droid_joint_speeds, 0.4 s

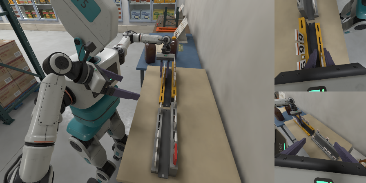R joints 89 46 -27 137 -74 89 39, 310 -67 385, 40 68 -61, 85 -53 -2, 128. L joints 85 110 -83 108 -66 86 -76, 288 475 114, 11 -37 -92, -96 -29 0, 30. Torso joints 368. Base. Camera 575 -461 734, -38 68 -62, 89 46 -3

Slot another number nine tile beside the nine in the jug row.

[0.00, 0.00, 0.00, 0.00, 0.00, 0.00, 0.00, 0.00, -0.08, -0.29, 0.17, 0.54, -0.08, -0.25, 0.80, 0.77, 0.000, 0.000, 0.000, 0.000]
